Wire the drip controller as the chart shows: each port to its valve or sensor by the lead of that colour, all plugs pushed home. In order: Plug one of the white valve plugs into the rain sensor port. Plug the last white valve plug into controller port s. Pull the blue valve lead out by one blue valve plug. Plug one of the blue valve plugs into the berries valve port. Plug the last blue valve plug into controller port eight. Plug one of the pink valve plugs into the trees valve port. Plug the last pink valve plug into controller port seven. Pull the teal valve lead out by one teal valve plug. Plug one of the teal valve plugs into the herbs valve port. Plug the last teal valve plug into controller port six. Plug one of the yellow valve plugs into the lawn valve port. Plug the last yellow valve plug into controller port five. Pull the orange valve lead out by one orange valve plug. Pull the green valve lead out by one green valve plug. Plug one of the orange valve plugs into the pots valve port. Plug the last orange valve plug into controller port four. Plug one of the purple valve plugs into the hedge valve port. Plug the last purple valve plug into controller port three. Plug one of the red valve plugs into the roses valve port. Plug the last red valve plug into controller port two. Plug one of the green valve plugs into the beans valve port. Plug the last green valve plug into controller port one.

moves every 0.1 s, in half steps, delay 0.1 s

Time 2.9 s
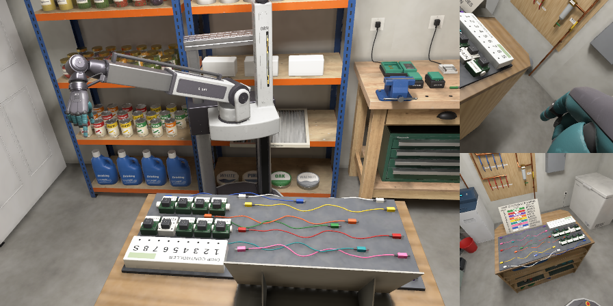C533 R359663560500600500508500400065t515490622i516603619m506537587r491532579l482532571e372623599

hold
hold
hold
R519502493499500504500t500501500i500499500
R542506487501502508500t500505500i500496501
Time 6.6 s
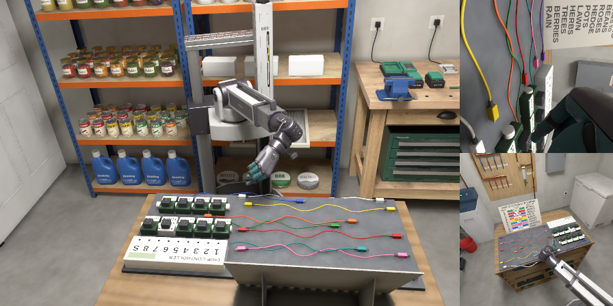C533 R503709526421561510488501401011t515527622i515569623m506536587r491532578l481532570e534677572

R489520500501502504500
hold
R500500500500500500500
hold
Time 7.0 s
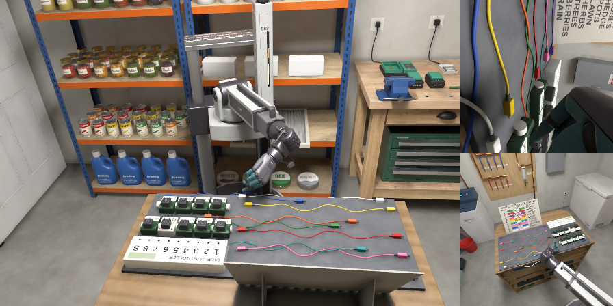C533 R500715526419557511487500401011t515527622i515569623m506536587r491532578l481532570e533683572

R497500499t500503500i500499500
R497504499t500502500
R499510498t501513497i501488498m500499498r500499498l501500499
R499516498t500501500i500498500m500501500r500499500l501501500
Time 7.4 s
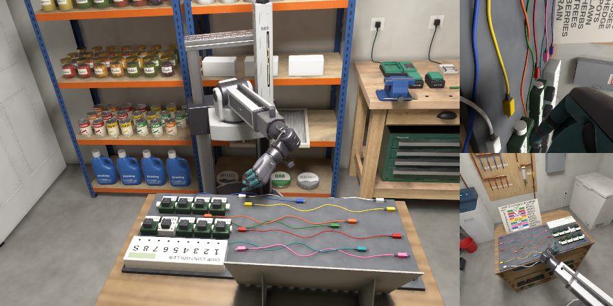C533 R500715526419557511487500401009t515528622i515569623m506536587r491532578l481532570e533684572

R499522498t500505498i500495499m500500499
R499524498t501512496i502487497m500499497r500499497l501500498
R500522500t500497501i500502500m500500501r500501500l500500501
R500514500r500501500
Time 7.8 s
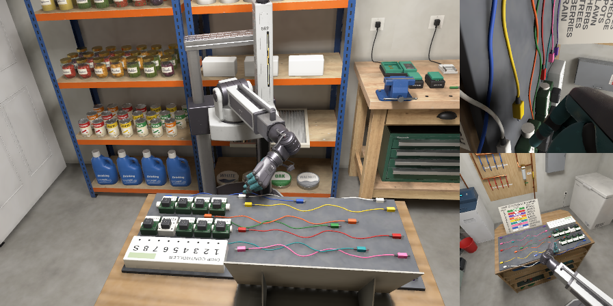C533 R500719526419557511487500401000t516536620i516560622m506536585r491531578l482532570e533687572

R499510498500500500500t499490503
hold
hold
hold
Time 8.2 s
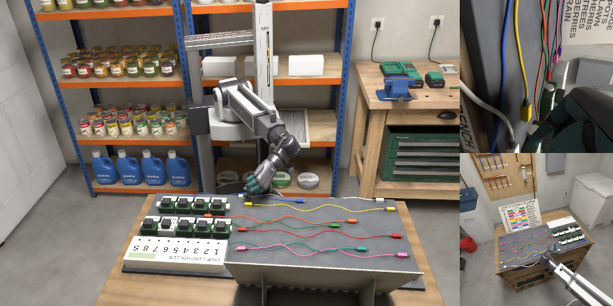C533 R500721526419557511487500401006t515530622i516565622m506536587r491532578l482532570e533689572

hold
hold
R495500498
hold
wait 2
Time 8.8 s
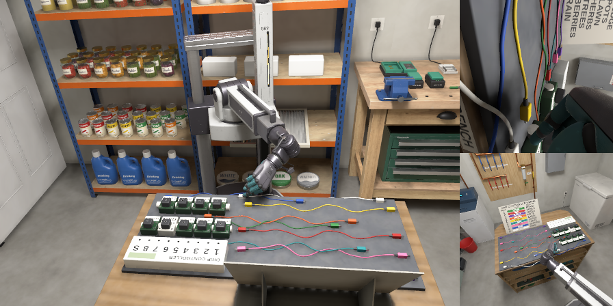C533 R500721526419557511487500401006t515530622i516565622m506536587r491532578l482532570e533689572

R496506501
R492512503
R491518503
R492520503
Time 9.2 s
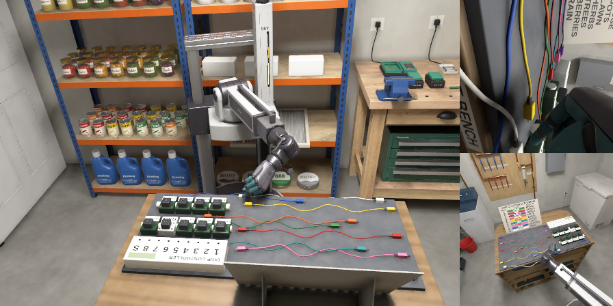C533 R499723527419557511487500401006t515530622i516565622m506536587r491532578l482532570e532690572

R496518501
R497514499
hold
hold
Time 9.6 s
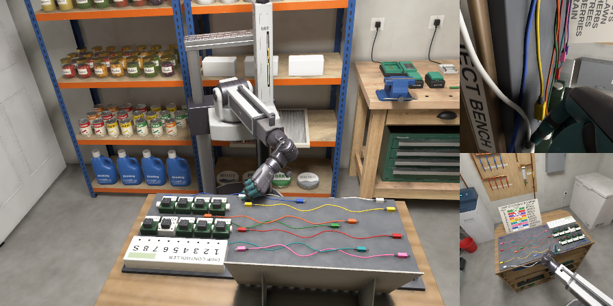C533 R499726527419557511487500401006t515530622i516565622m506536587r491532578l482532570e532693573

hold
Rt500504500i499501500
Rt500506500i499500500
hold
Rt500505500
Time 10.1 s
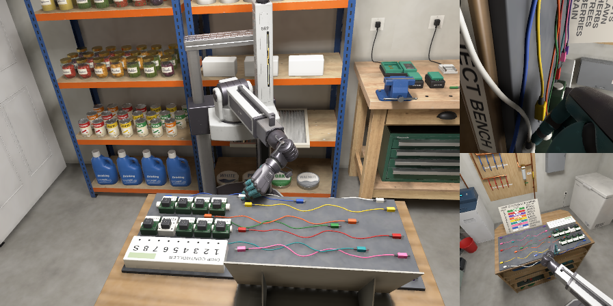C533 R499726527419557511487500401003t515534622i515566622m506536587r491532578l482532570e532693573

Rt500504500i500499500
Rt500504500
Rt500504500i500499500
Rt500504500i500498500
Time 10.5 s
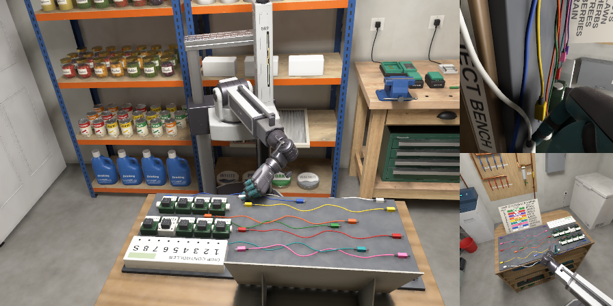C533 R499726527419557511487500401000t515538622i515565623m506536587r491532578l482532570e532693573

Rt500505500
Rt500501499i500501500
Rt501514493i502487497m500499497r500499498l501500499
Rt504526485i505473491m500498496r500499496l502499496
Rt505534479i507463484m500498496
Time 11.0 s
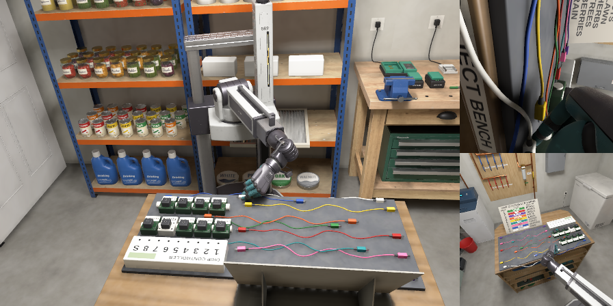C533 R499726527419557511487500401000t515540622i516564622m506537586r491531578l482532570e532693573

Ri507465485m501498496r500499496l502499496
Rm501498496r500499496l502499496
Rm500498496r500499496l501499496
Rm500498496r500499496l501499496
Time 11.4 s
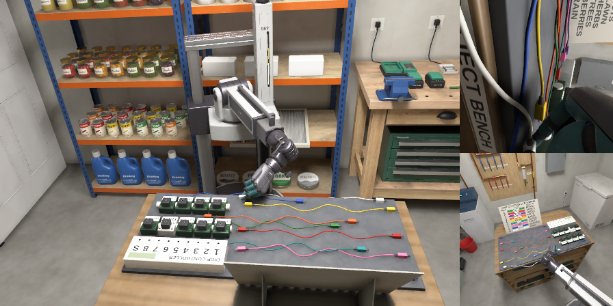C533 R499726527419557511487500401000t516541621i516563622m507536584r492530573l484530564e532693573

Rm500498496r500499496l501500497
Rm500498496r500499496l501500497
R497492499
R497476499t504532481m500499496r500499496l500500498
R497450499499502496500
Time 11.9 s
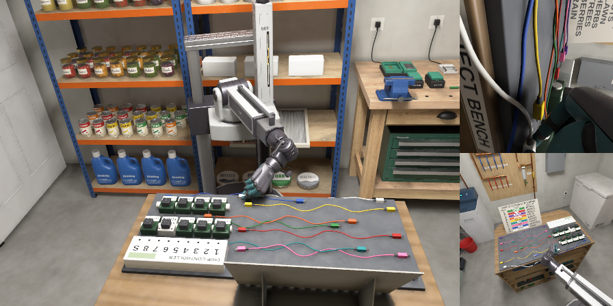C533 R499726527419557511487500401000t516542621i516563622m506535582r492529569l484530559e532692573

R497422499497502486500m501499496r500500496l500501499
R494404494496502476500m501499496r500500496l500501499
R487398488493502469500
R475404473492502465500m500499496r500500497
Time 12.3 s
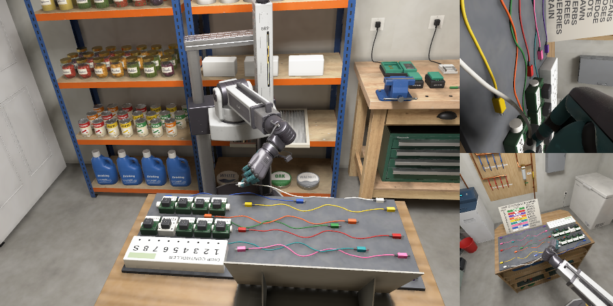C533 R498708526427567510485500401000t516542621i516563622m507534578r492529565l483531557e529678573

R466416457491502463500m500499496
R458434441491504463500
R450454426491504463500t505531481i507465484m500499496
R443472418490502461500m500499496
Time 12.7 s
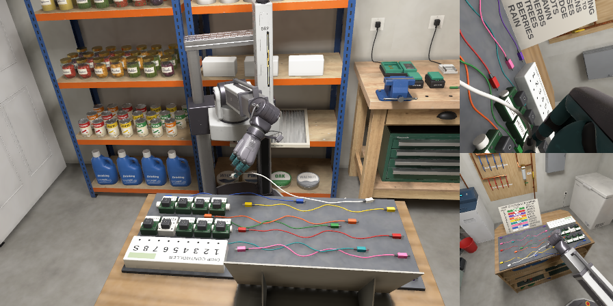C533 R492693516448585508483498402000t515542621i516563622m507534575r492528564l483531556e517657566

R437488419490502461500
R430496423490502461500
R422500430491502463500
R413500440491502463500
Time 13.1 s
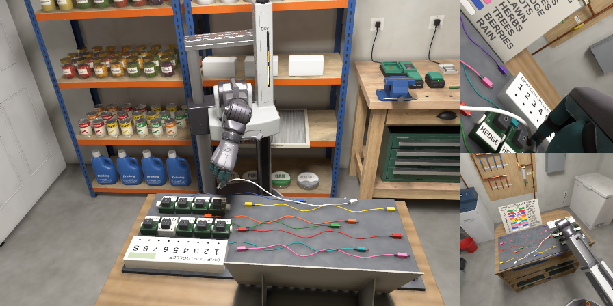C533 R480691500474596503480498402000t515541621i516563622m507533571r492528564l483531556e497649552

R406500451490502461500
R400502464490504461500
R396504478490504461500
R395504487490502461500
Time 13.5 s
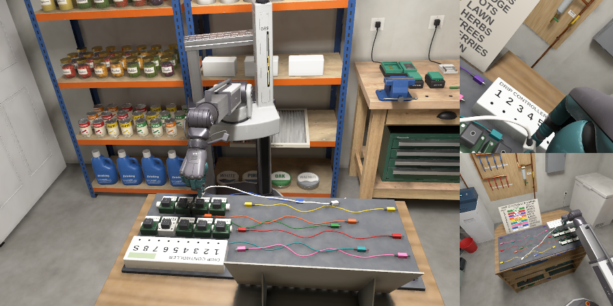C533 R461691490502600498478498403000t515541621i516562622m507533571r492528564l483531556e471648543

R393506492490502461500
R394516495491504463500
R399528496491504463500
R416546498491504463500
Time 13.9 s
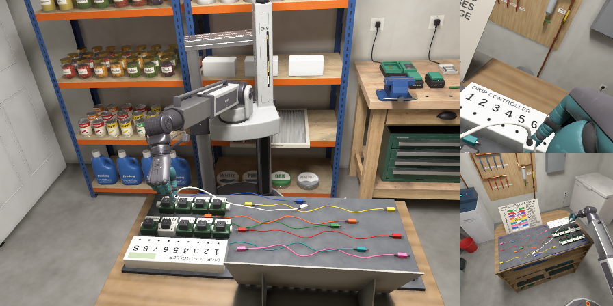C533 R440693488529595491475499403000t515541621i516562622m507533571r492528564l483531556e441651543

R442562499491504463500
R468564501492502465500
R485552499494502470500
R494532500495502480500
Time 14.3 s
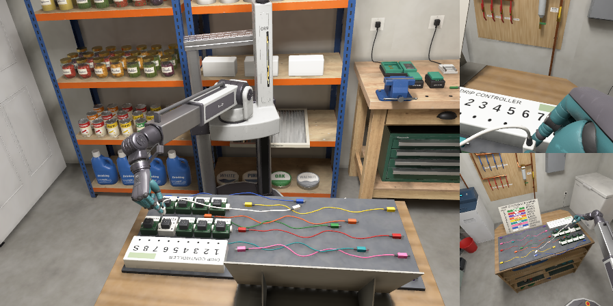C533 R430704488553584486474500404000t515541621i516562622m507533571r492528564l483531556e421665544

hold
R500504500
hold
hold
hold
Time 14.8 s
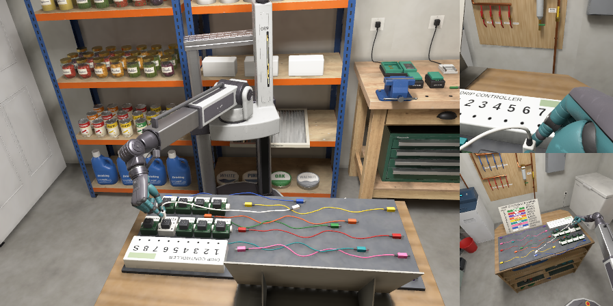C533 R430707488558580484473500404000t515541621i516562622m507533571r492528564l483531556e418671545

R502498499
R504498499
R504500499
hold
hold
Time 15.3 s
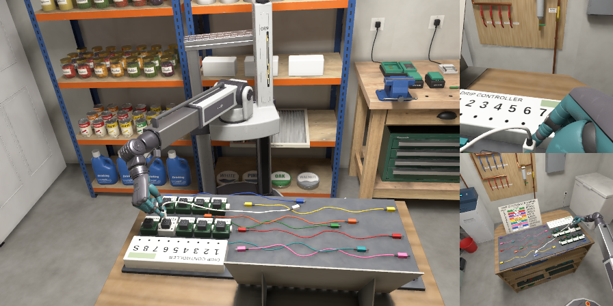C533 R430707488558580484473500404000t515541621i516562622m507533571r492528564l483531556e418671545

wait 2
R501504502
R499506504498500501500
R499508503
R501508502
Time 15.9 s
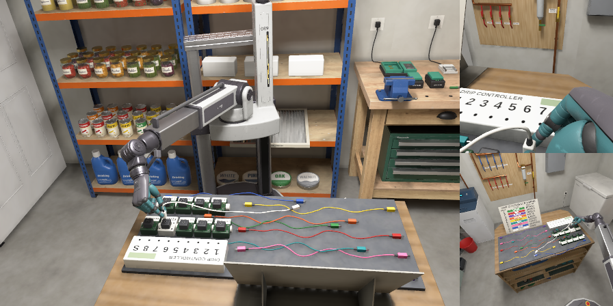C533 R430708488557580483473499404000t515541621i516562622m507533571r492528564l483531556e418672546

R500508500
R500508500
R499508498t505531482i507465484m500500499
R502508499
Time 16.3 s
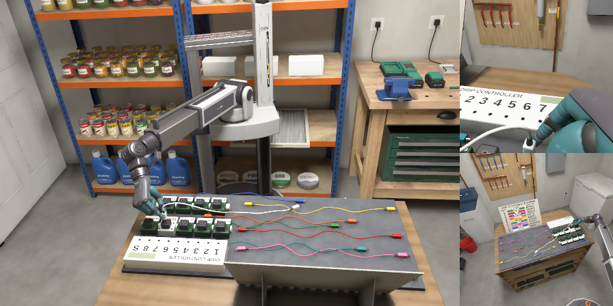C533 R430709489557580483473499404000t515541621i516562622m507533571r492528564l483531556e418673546

R502508499
R502508499
R502508499
R502510499
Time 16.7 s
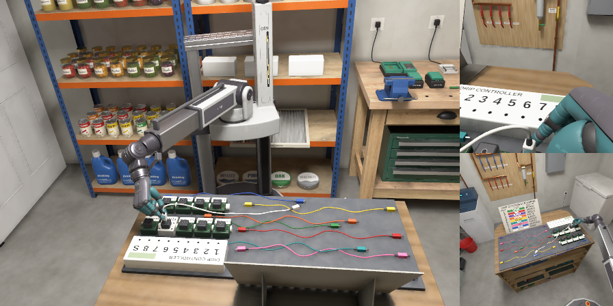C533 R430711488557580483473499404000t516541621i516562622m507533570r492528564l483531556e418675546

hold
hold
hold
R502510499
R502512499
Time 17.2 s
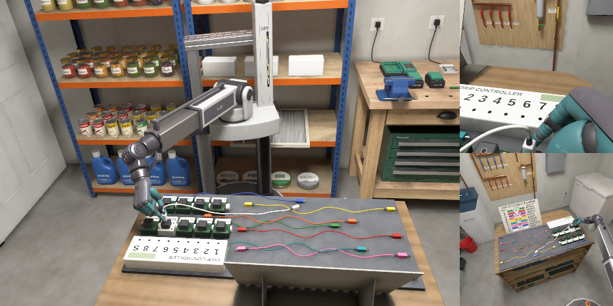C533 R430711489557580483473499404000t516541621i516562622m507533570r492528564l483531556e418675546

R504514499
R504514499
R504516499
R504518499
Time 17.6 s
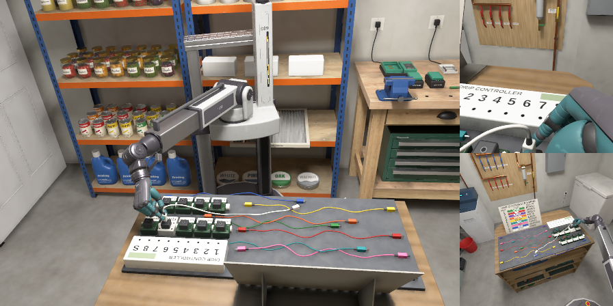C533 R430711489557580482473498404000t516541621i516562622m507533570r492528564l483531556e418676547

R504518499t503530483i507464484
R506520498
R504514501
R504516501
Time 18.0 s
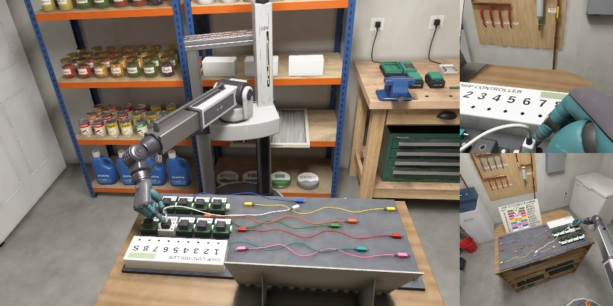C533 R430713489557580482473498404000t517541621i516563622m507533570r492528564l483531556e418677547

hold
R506516498t504532480i507465484
R506512498
R504508499
R504508499
hold
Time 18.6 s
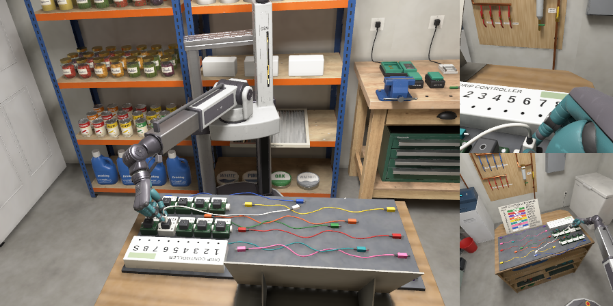C533 R430713489557580482473498404000t517542621i516563622m507533570r492528564l483531556e418677547

hold
R502504499t502517492i503481495r500500499
R502502499t500499500i500499500r500500501
Ri500501500r499500500
R502502499t500499500r500500499
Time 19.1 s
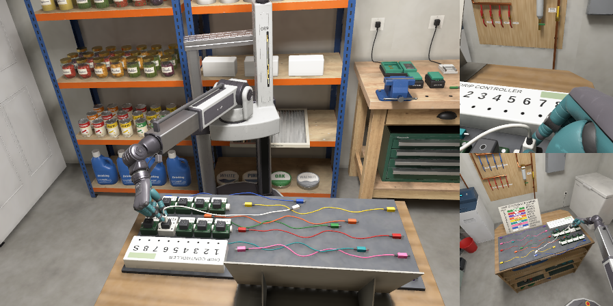C533 R430713489557580483473499404000t516541621i515564623m507533570r492528565l483531557e418676547

R501502497r500500499
R501500496t500499500i500500499
R500500494t500497500i500503500
R500500494
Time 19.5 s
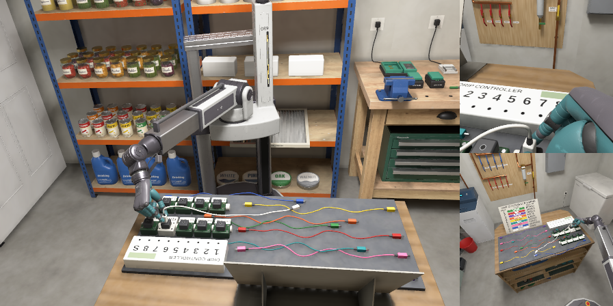C533 R430713488557580483473499404000t516539622i515565622m507533570r492528565l483531557e418676546

Rt501498499i500502500
Ri500499500
Ri500498500
Rt500501500i500497500
R497498499t498494501i499503500m499504517r499503513l499502514
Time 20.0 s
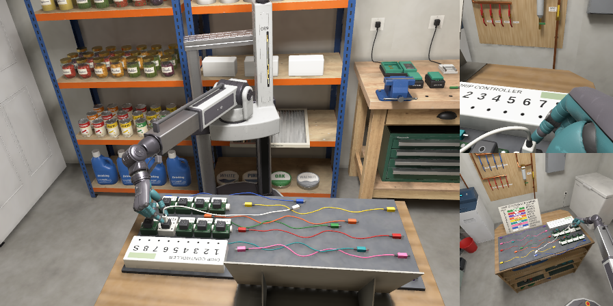C533 R430713488557580483473499404000t517536621i516567623m507533570r492528565l483531557e418676546

R494484500i499500500
R491462503
R499434509i500498500m500501504l500501504
R515416512m500500501
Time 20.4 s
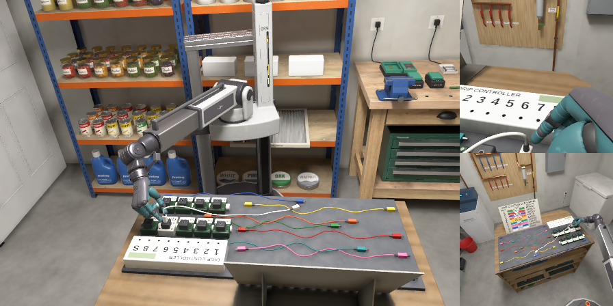C533 R429709488557580483473499404006t515531622i515567623m506536586r491531577l482532569e417673546

R552424513500496500500
R585446512500490500500
R606470511500486500500
R612484509500482500500
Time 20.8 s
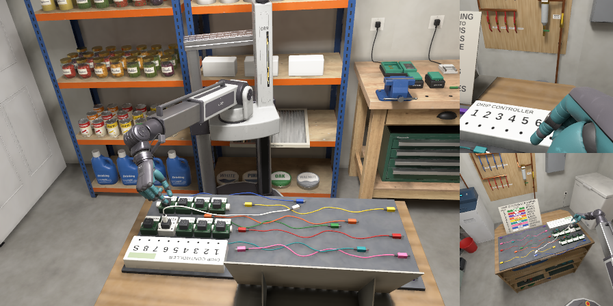C533 R438694491557580485476499403006t515530622i515566623m506536587r491532578l482532570e425660548

R613490508500480500500
R613494506500480500500
R613498506500482500500
R611500507502482499500
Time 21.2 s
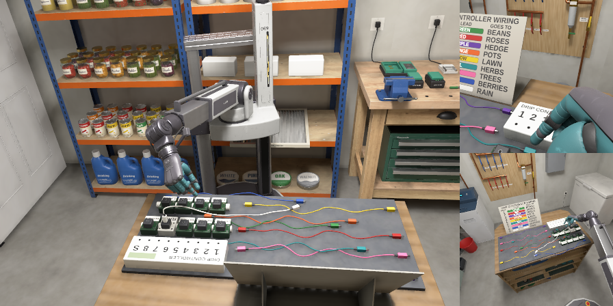C533 R459691493558581491487499401006t515530622i515566623m506536587r491532578l482532570e442658548

R611502507502480499500
R613502506500480500500
R611506507500482500500
R612510509500482500500
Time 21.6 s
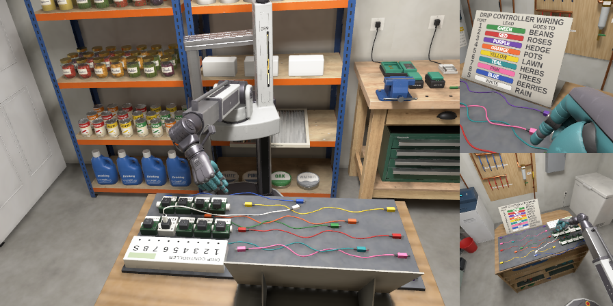C533 R486691496558581501502499400006t515530622i515566623m506536587r491532578l482532570e459658547

R610518510502482499500
R608526510502480499500
R604536512500480500500
R600546513500482500500
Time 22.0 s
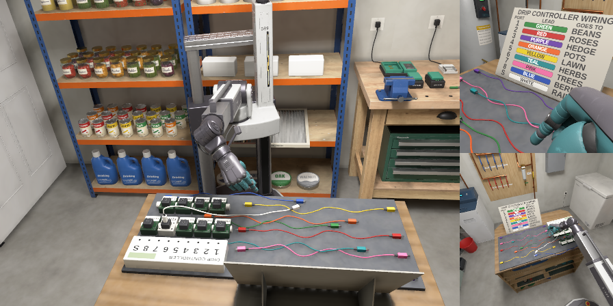C533 R509695499557582509516500401006t515530622i515566623m506536587r491532578l482532570e476661546

R588562515500482500500
R578574515500482500500
R560580513500482500500
R545578512500482500500
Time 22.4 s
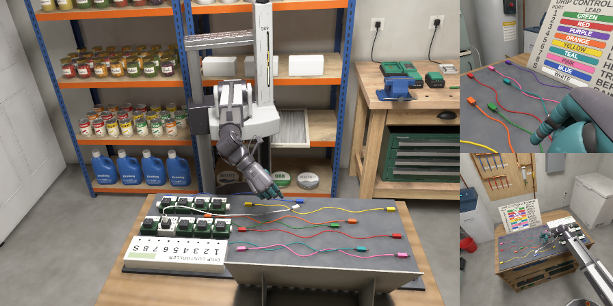C533 R529708502555582517529500404006t515530622i515566623m506536587r491532578l482532570e490671545

R527562510500486500500
R517540507500488500500
R508520504
hold
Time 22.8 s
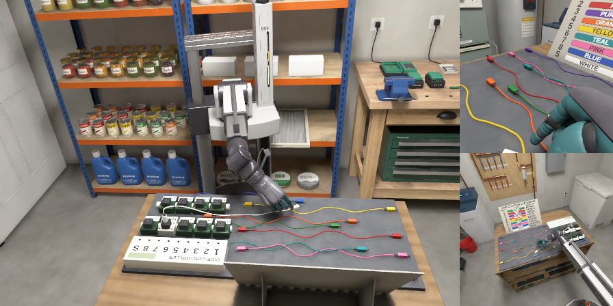C533 R536720505553582522538500408006t515530622i515566623m506536587r491532578l482532570e495682543

hold
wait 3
R497500497
hold
R497500499
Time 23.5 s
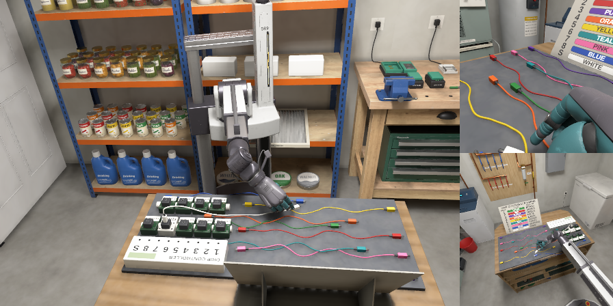C533 R536722505552582523540500408006t515530622i515566623m506536587r491532578l482532570e495683543

hold
hold
R503502501
R510504503
R515508505
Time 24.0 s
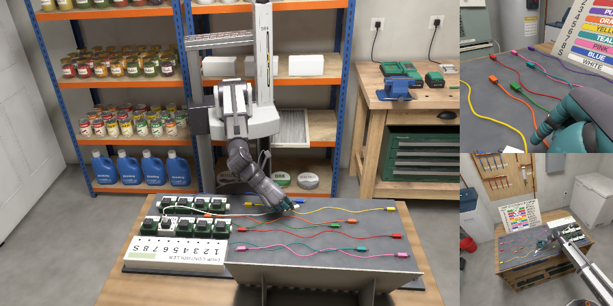C533 R537722505553582523540500408006t515530622i515566623m506536587r491532578l482532570e495683543

R517512507
R515516507503500501500
R513518506
R507516502
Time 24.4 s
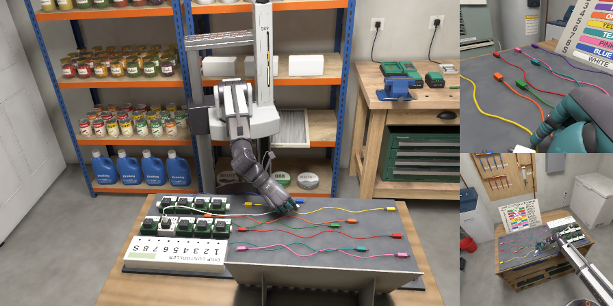C533 R540724507552582524540501408006t515530622i515566623m506536587r491532578l482532570e498685544

R502510499
R500504500
hold
hold
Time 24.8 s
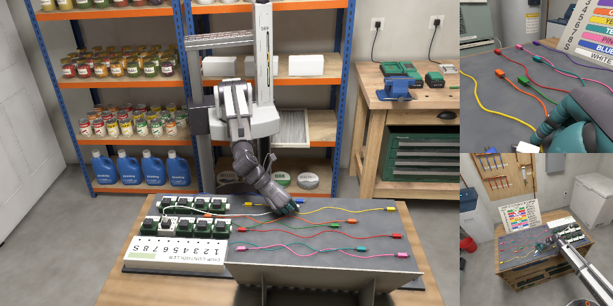C533 R541726507552582524540501408006t515530622i515566623m506536587r491532578l482532570e499687544

hold
Rt500503500i500499500
Rt500504500i500497500
Rt500504500
Rt500504500i501496499
Rt500504500i501495499
Ri501498500
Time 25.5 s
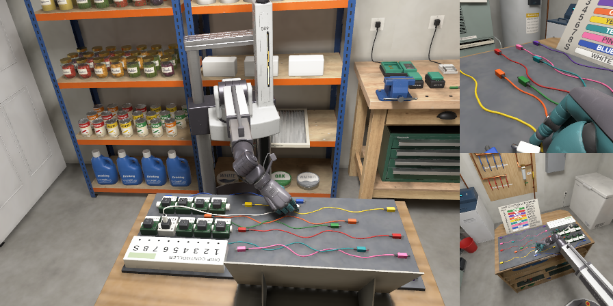C533 R541726507552582524540501408002t515533622i516564622m506536587r491532578l482532570e499687545

Rt500501500i499507501
Rt501512495i501494498m500499498r500499498l501500499
Rt503527487i504476492m500498496r500499496l501499496
Rt505535480i507464484l502499496
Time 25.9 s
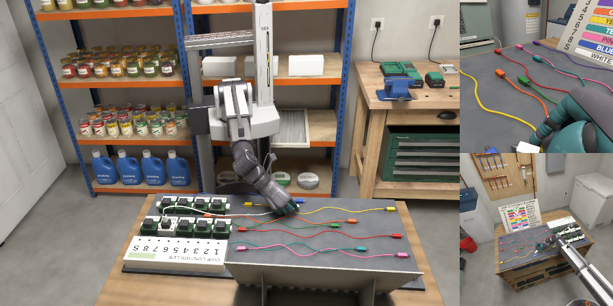C533 R541726507552582524540501408000t516537621i516564622m506536587r491531578l482532570e499687545

Rt503525488i501473490m501498496r500499496l502499496
Rt505516493i495483494m501498496r500499496l502500496
Rt507513495i499486496m501498496r500499496l501499496
Rm500498496r500499496l501499496
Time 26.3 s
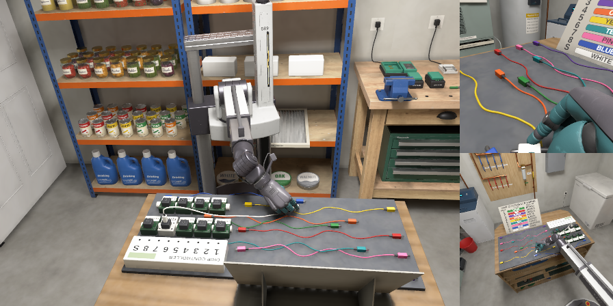C533 R541726507552582524540501408000t513540620i518561622m506535583r492530574l484531564e499687545

Rt505515494i501486496m500498496r500499496l500499496
R499500498m500499496r500499496
Rm500499496r500499496l500500498
Rm500499496r500499496l500501498
